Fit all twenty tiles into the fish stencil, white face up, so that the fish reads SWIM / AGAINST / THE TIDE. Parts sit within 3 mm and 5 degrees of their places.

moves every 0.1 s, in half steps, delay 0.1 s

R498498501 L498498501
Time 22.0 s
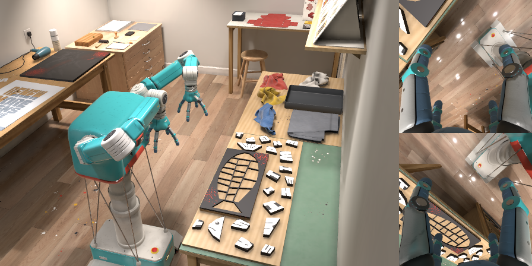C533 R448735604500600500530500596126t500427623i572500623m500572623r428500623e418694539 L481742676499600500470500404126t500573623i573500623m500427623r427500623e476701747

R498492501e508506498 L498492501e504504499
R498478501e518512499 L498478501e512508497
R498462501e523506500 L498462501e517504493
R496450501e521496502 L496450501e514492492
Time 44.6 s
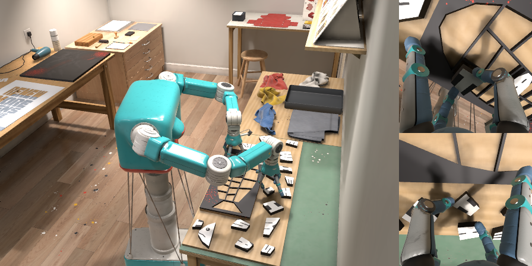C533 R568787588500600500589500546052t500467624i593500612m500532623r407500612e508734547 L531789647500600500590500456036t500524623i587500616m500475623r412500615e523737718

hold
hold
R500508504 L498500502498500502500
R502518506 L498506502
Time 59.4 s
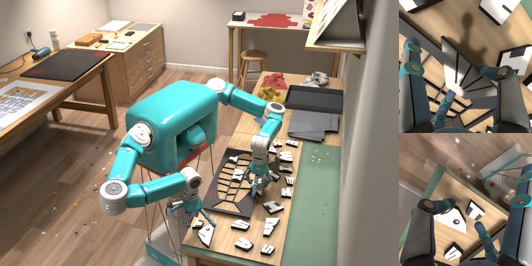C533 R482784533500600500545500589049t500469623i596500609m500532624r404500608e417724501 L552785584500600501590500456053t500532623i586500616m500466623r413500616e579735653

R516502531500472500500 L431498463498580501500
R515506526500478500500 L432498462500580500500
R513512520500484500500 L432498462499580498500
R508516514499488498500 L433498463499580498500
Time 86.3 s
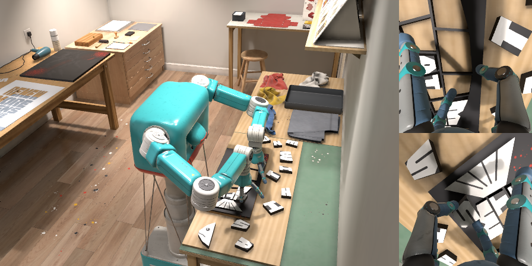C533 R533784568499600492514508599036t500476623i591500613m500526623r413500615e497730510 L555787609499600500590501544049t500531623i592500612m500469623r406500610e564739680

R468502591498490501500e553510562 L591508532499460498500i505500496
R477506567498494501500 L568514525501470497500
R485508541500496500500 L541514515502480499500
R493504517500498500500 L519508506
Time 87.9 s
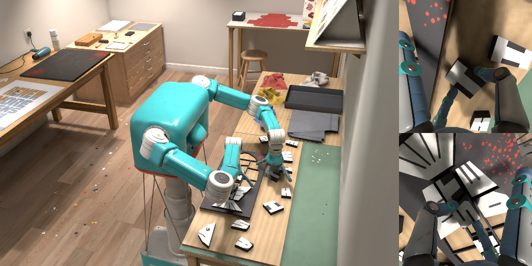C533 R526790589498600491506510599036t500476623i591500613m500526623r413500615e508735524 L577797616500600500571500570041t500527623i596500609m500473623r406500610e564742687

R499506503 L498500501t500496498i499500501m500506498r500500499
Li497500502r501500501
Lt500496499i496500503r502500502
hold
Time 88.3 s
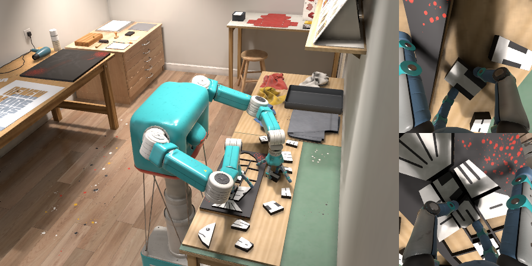C533 R526791589498600491506510599036t500476623i591500613m500525623r413500615e508736524 L577798616500600500571500570039t500526623i594500611m500474623r407500612e564743687

Li495500504r501500501
hold
hold
Rt500502500m500496499 L500474500
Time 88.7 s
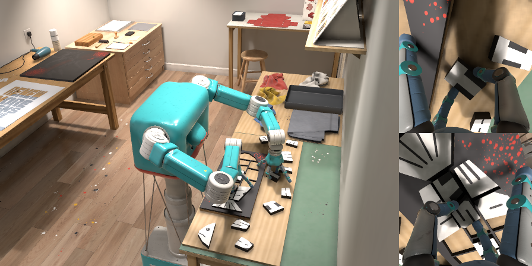C533 R526791589498600491506510599036t500476623i591500613m500525623r413500615e508736524 L576798616500600500571500570039t500526623i591500613m500474623r408500613e564743687

Rt500500499m500499500 L497452499500504500500
Rt500498500m500502500 L487444500500516500500
Rt500497500m500503500 L475450502500530500500
R500486500t500496500m500504499 L460466501500554500500
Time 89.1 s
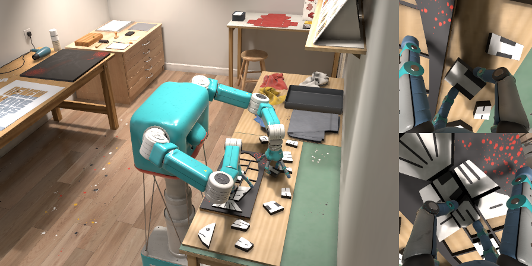C533 R526791589498600491506509599039t500475623i591500613m500527624r413500615e508736524 L574788616500600500579500562039t500526623i588500615m500474623r408500613e566738688

R499474496t500499500m500500499 L445482500500574500500
R499470484500504500500t500494500i502500499m500504500r497500498 L439492500500584500500
R502474468502508499500i503500497r494500496 L439496500500586500500
R503484435502514499500i504500497r493500495 L437498501500584500500
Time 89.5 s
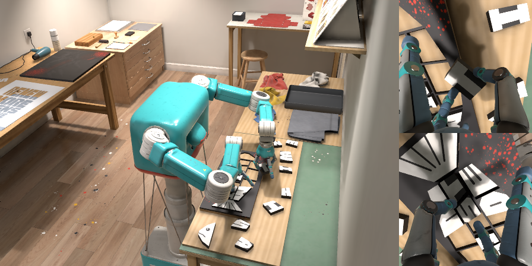C533 R527786585498600491509509599048t500469623i592500612m500530623r410500614e506733521 L562786616500600500600500507039t500526623i588500615m500474623r408500613e566736688

R506494407502520499500r495500495 L437498501500584500500
R505498392504522499500r497500497 L438496498500584500500
R506498390504524499500i503500497r498500498 L437498501501586502500
R506498390504524499500i503500497r497500497 L437498501501586502500
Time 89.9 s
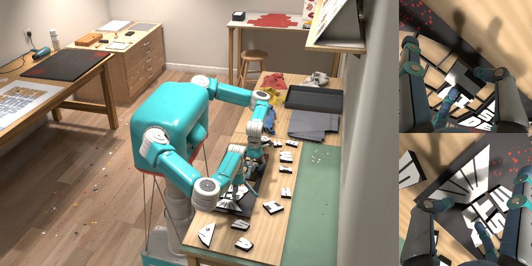C533 R528786564498600494525506597051t500468623i594500611m500532623r407500612e491730505 L549786616500600500584500446039t500526623i588500615m500474623r408500613e566735686

R508498389504524499500i503500497 L439498500500584500500
R508498387501524497500i502500498 L439496500500584500500
R506498388501524497500 L437498501502584499500
R506498390504524499500 L437498501500584500500
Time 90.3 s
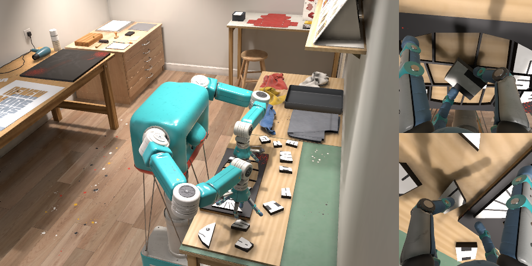C533 R530786542498600496540504592051t500467623i593500611m500532623r407500611e479727498 L537786616500600500543500410039t500526623i588500615m500474623r408500613e566734683

R506498390503522497500i502500498 L439498500500584500500
R506502394501522497500 L439502500500586500500
R505506405501520497500i502500498 L441506501500580500500
R504510431502516499500i505500496 L456508500500560500500
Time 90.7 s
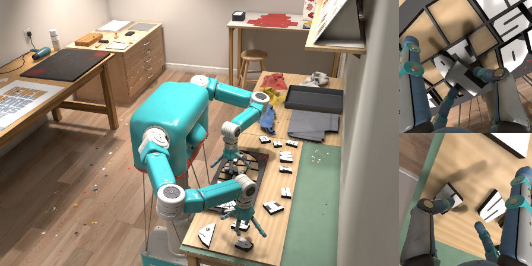C533 R532786519499600499555501583051t500467623i592500613m500532623r407500612e466723493 L524787616500600500481500402039t500526623i588500615m500474623r408500613e564733677

R500512458500510500500 L471510502500538500500
R500508483499504498500 L485506501501518502500
hold
L500498500500500500500
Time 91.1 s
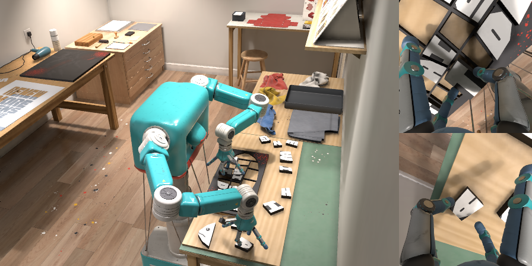C533 R532789511500600500560500580051t500467623i595500610m500532623r407500612e463724492 L519789616500600500457500410039t500526623i588500615m500474623r408500613e563733673

hold
R498498501
R498508501 L498500501
R498518501e503504501 L498504501499500503500
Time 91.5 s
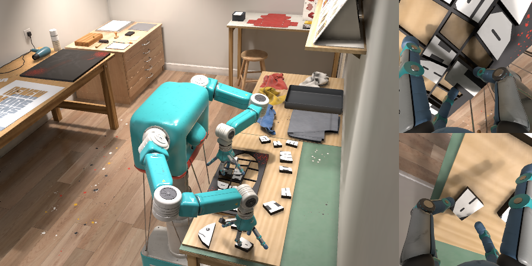C533 R532789511500600500560500580051t500467623i596500609m500532623r407500612e463724492 L519789616500600500457500410039t500526623i588500615m500474623r408500613e563733673

R499524503e503506501 L498510501
R499522503t500505500m500495500 L500512500
R498518501 L498510501
R500512500t500505500m500494500 L498508501
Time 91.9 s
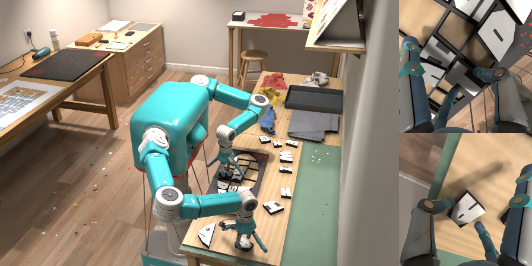C533 R532795511500600500560500580045t500471623i596500609m500529623r407500612e464726492 L519791616499600499457499410039t500526623i588500615m500474623r408500613e563735674

Rt500505500m500495500 L498508501
Rt500504499i499500500m500494498r498500498 L498508501
Ri498500502r499500499 L498506501
Rt500505498i497500503m500493497r501500500
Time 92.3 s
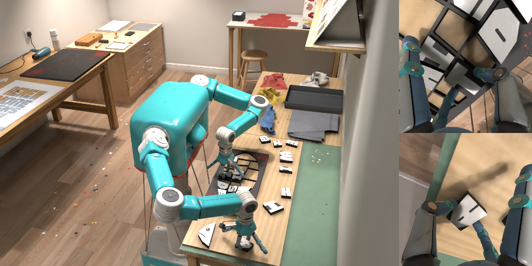C533 R532796511500600500560500580040t500473624i594500610m500527623r408500612e464726492 L519793616498600499457499410039t500526623i588500615m500474623r408500613e563736674

Rm500494498
Ri498500501
Rr499500499 L498498501
Ri498500501
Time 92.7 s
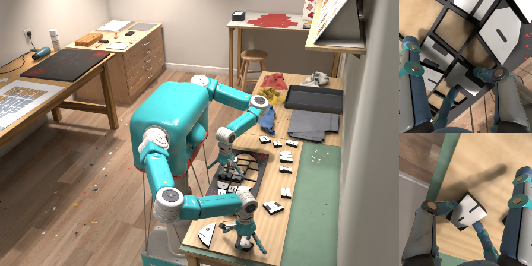C533 R532796511500600500560500580040t500473623i591500613m500526623r412500615e464726492 L519794616498600499457499410039t500526623i588500615m500474623r408500613e563736674

Ri496500503
hold
R498486501 Lt500498499m500502499
R498464501 Lt500501500m500501500
